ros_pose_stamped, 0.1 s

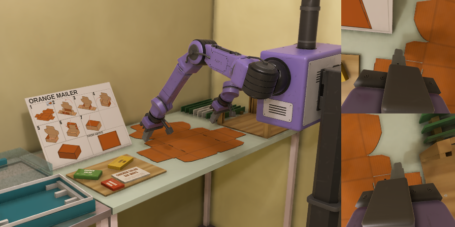R 645 -267 868, 53 -6 -85, -11 -99 0, 0. L 690 148 868, 53 -6 -85, -11 -99 0, 0. Base. Camera -693 1466 1554, 65 -70 -29, -73 -69 1
right_pose: {position: {x: 0.6450, y: -0.2672, z: 0.8676}, orientation: {x: 0.960, y: -0.054, z: 0.274, w: 0.016}}
right_gripper: {position: 0.0000}
left_pose: {position: {x: 0.6900, y: 0.1479, z: 0.8685}, orientation: {x: 0.960, y: -0.052, z: 0.276, w: 0.016}}
left_gripper: {position: 0.0000}
base: {forward: 0.0000, left: 0.0000, turn_left: 0.000}

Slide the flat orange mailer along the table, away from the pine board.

right_pose: {position: {x: 0.6439, y: -0.2673, z: 0.8469}, orientation: {x: 0.960, y: -0.053, z: 0.275, w: 0.016}}
left_pose: {position: {x: 0.6892, y: 0.1476, z: 0.8472}, orientation: {x: 0.960, y: -0.052, z: 0.276, w: 0.015}}
base: {forward: 0.0000, left: 0.0000, turn_left: 0.001}
